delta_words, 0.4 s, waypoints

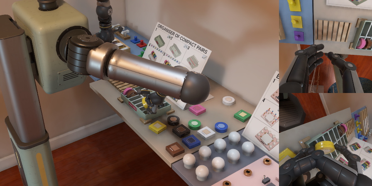R 5 930 1352, -40 73 55, -11 -64 76, 49, tips 0 -36 139, 23 -43 47, 0 31 147, -23 -44 44. L -184 853 1660, 0 100 0, 54 0 -84, 10, tips 0 15 145, 23 -13 147, 0 -13 147, -23 -13 146. Base. Camera 1020, -2 55 84, 100 3 0

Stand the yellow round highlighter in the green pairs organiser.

R left 14 up 5 away 30 tipnear 6 cw 20 tipleft 20 close 15t500506499i500501498m500486497r500501498 L right 0 close 1t500499500i500500500m500500500r500500500 B500500500
